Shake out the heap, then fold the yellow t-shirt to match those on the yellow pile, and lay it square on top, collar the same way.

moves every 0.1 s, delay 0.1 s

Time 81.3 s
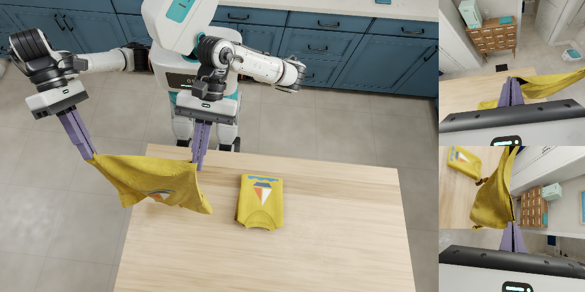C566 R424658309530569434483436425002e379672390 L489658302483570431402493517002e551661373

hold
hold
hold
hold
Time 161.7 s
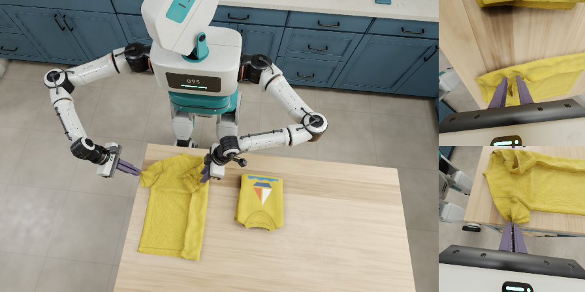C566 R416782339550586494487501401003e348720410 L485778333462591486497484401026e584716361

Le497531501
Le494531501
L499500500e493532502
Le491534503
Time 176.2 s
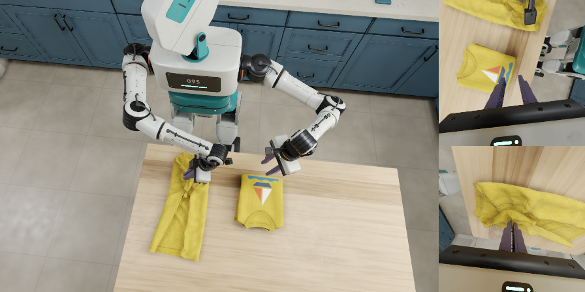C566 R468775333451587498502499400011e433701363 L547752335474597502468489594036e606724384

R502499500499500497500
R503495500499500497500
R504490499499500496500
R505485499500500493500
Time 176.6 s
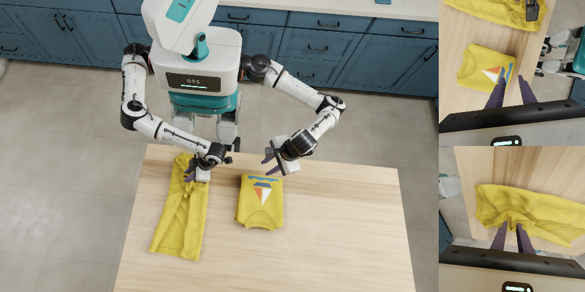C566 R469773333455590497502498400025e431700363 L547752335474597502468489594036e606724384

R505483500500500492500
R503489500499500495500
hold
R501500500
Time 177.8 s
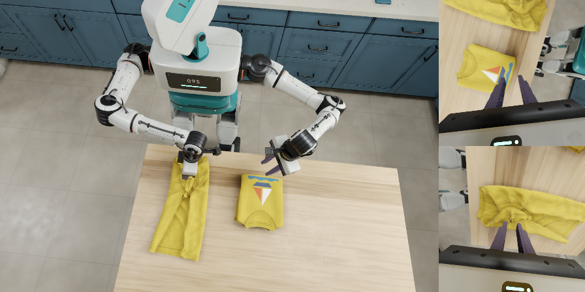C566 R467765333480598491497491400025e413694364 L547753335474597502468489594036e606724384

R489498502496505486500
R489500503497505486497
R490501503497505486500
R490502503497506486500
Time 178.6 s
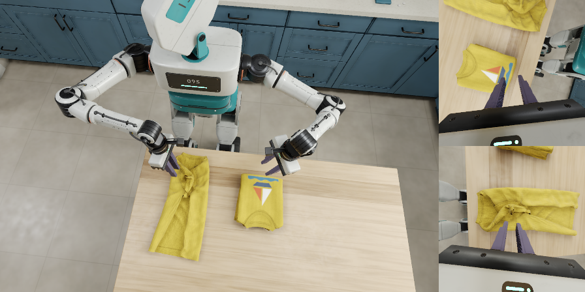C566 R458766335521596481475486404022e376702376 L547752335474596503468489594036e606724384

R490506503498505489500
R493504502499503492500
R497502501
R499501501500500499500
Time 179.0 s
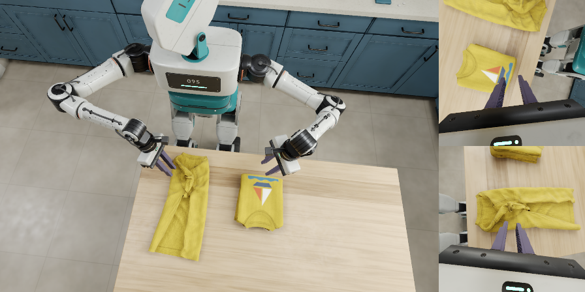C566 R454768336534591476467488406022e364708385 L547752335474597503468489594036e606724384

hold
hold
R501503499500499500500
R502506498501498500500
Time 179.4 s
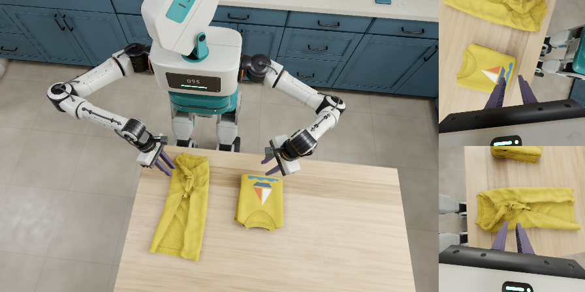C566 R454768337534591476467488406022e363709386 L547752335474597503468489594036e606724384

R503509497502497499500
R503512496502496499500
R504513496502496499500e506504494
R505512496503495499500 Le501496501
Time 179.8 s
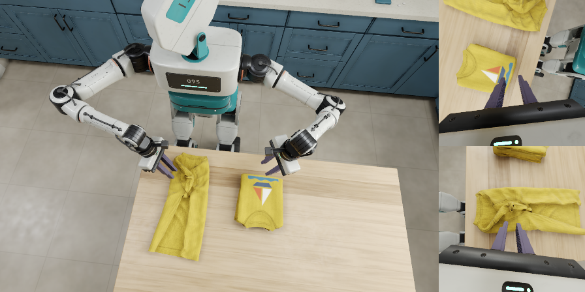C566 R455773335537591480472491405022e364711384 L547752335474597502468489594036e606724384

R506511496503494499500
R507511497503494499500
R509509497502496499500
R511508498501498499500
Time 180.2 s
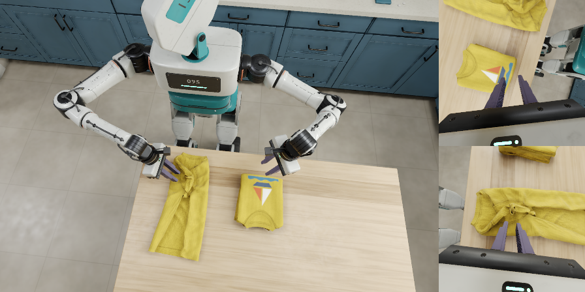C566 R458777334539591487479495402022e367714381 L547752335474597502468489594036e606723385

R512506499
R512504498
R513501498
R514499498
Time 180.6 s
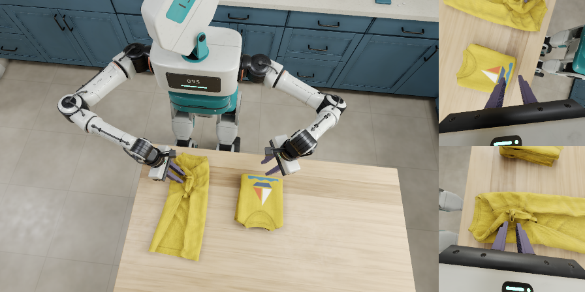C566 R464780333540591489481497402022e371715378 L547752335474597502468489594036e606723385

R514498498
R513497498
R513497498
R514498498
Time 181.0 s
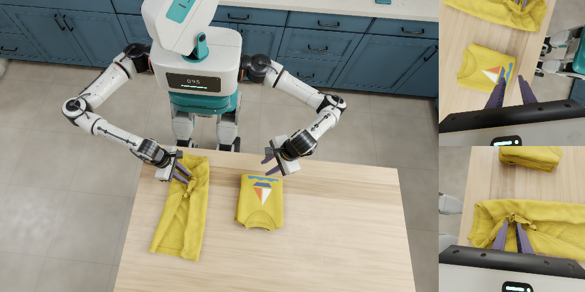C566 R470779332540591489481497402022e376715375 L547753335474597502468489594036e606723385

R514499498e511495493
R514499498
R513500498
R513502498
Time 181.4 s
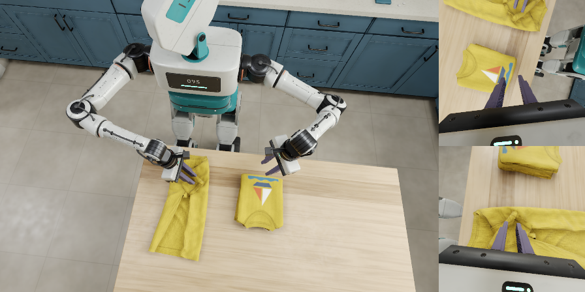C566 R475779331540591489481496402022e381714371 L547752335474597502468489594036e606723385

R513503498
R513504498
R513504498
R513503498
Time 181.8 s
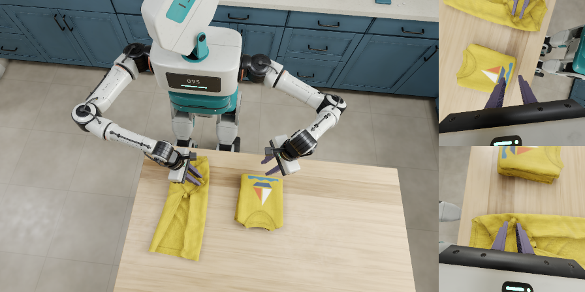C566 R482780330540591489481497402022e386714369 L547753335474597502468489594036e606723385

R514502498
R513500497
R509495498
R506489499
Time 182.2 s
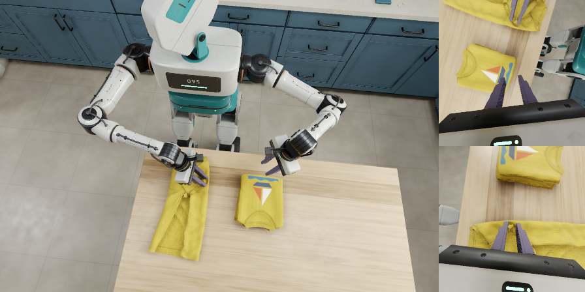C566 R487780329540591489481497402022e391715366 L547753335474597502468489594036e606723385

R504486499
R502486499
R501489499
R501493499
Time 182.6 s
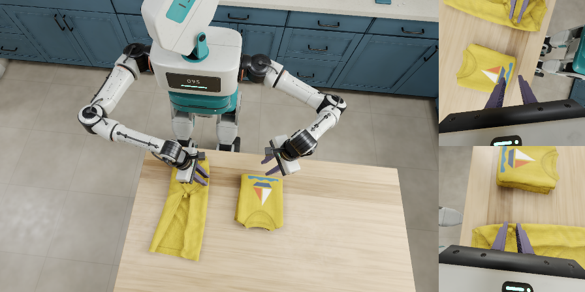C566 R489775329540591489481496402022e393713366 L547753335474597502468489594036e606723385

hold
R500499500
hold
hold
R498497496501503501503
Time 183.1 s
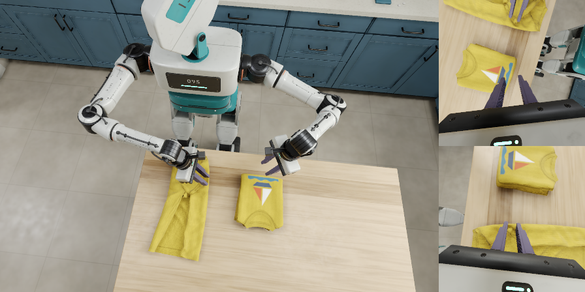C566 R489773329540591489481496402022e393712366 L547752335474597502468489594036e606723385

R495495492501507501504e502491500
R491493488501511501500
R488492484502514501505
R487492482503516501500
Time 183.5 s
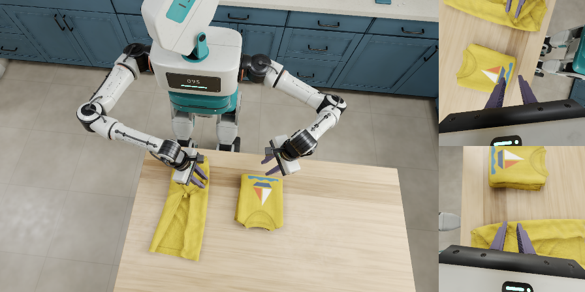C566 R486771325537592486469498405027e393709366 L547752335474597502468489594036e606723385

R487493482503516501500
R487494483502515502500
R487494482502515502504
R487495481503516501500
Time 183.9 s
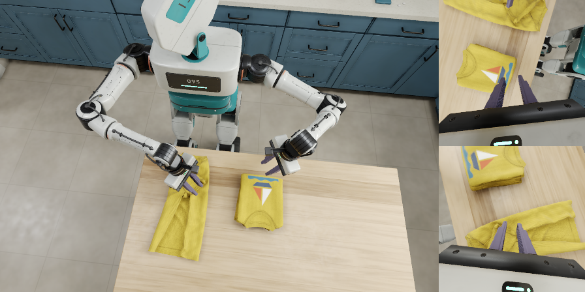C566 R480768317531593481447501415031e394706366 L547752335474597502468489594036e606723385

R486496481503516501500
R485497481502515501500
R485497481502515502503e505492500
R485498481502515502500
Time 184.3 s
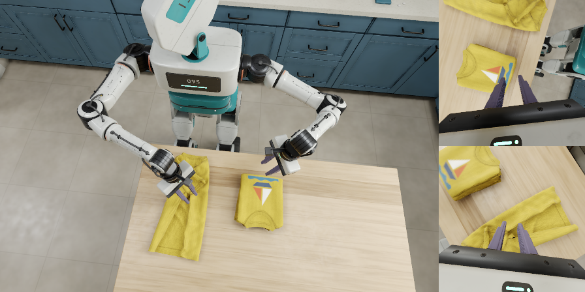C566 R474766308525594479428503430034e395705366 L547752335474597502468489594036e606723385

R485498481502515501500
R485500481502516500500
R485500480501516500500
R484501480499515499500
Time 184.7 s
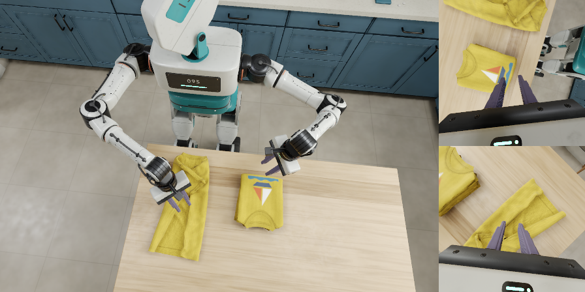C566 R468766300518595477414504449034e398703365 L547753335474597502468489594036e606723385

R483502480498515499503
R483503480499516498500
R484503480499516498504
R483504479498515499500e503500499
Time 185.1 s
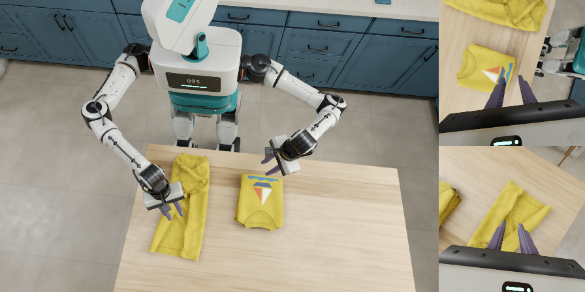C566 R461767291515595472404506471034e399704365 L547752335474597502468489594036e606723385

R483505478498515498505e505500498
R483505478498516498500
R482506479499516498500
R482507478499515498500
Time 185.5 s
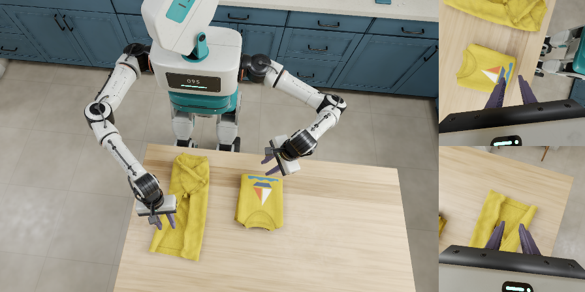C566 R453769281510594467400508495039e401705364 L547753335474597502468489594036e606723385

R482508478498515499500
R481509478498516499503
R481509478498515498500
R485508482498512499500
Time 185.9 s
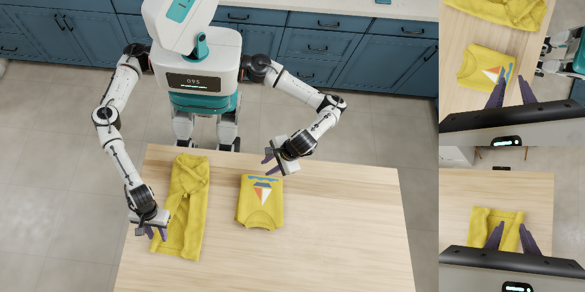C566 R445773271504593464402511519042e406708362 L547752335474597502468489594036e606723385

R490506487499509499500
R495503493
R498501498
hold
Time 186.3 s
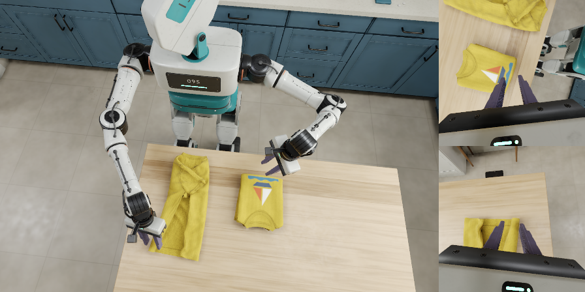C566 R441775267501593463405513529042e411711361 L547753335474597502468489594036e606723385

hold
R498501496498499501497
R496503491496498503495
R494508488495497504500
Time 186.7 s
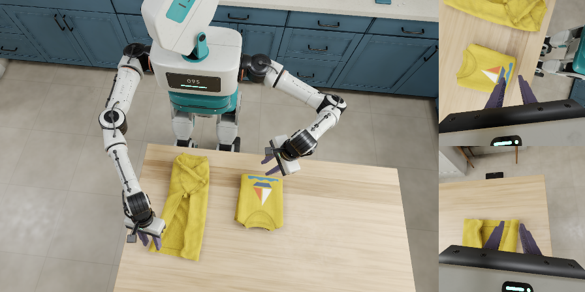C566 R440775265501592461405512527042e411711361 L547752335474597502468489594036e606723385

R494512487494496504500
R495516489495497503500
R497518492
R499515495
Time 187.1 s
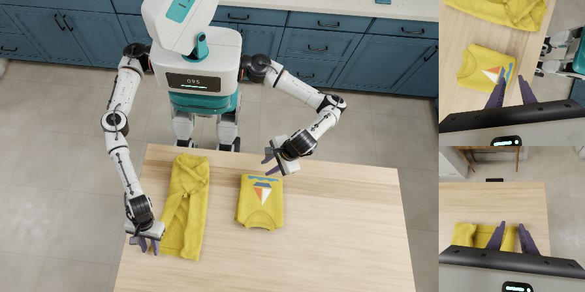C566 R438781260498589454403509522037e411715361 L547752335474597502468489594036e606723385

R500511497
R500506499
hold
R500500500
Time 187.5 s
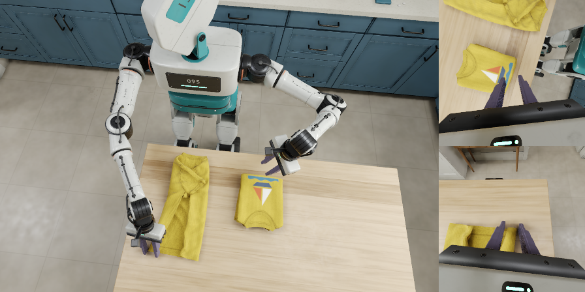C566 R438785259498589454403509522037e414718361 L547752335474597502468489594036e606723385

hold
R500500500500500500487
R501500500500500499500
R502500500501500499474
R502500500
R503500500500500500494
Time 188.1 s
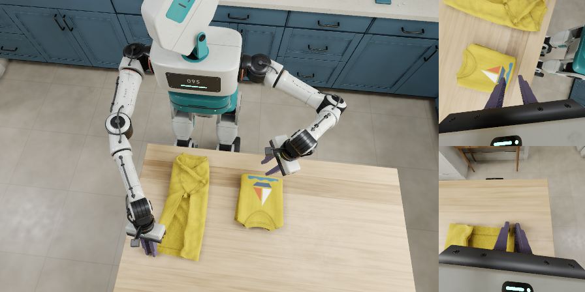C566 R438785259499589454403510522011e414719361 L547752335474597502468489594036e606723385

R502500500500500500494
hold
R501500500
hold
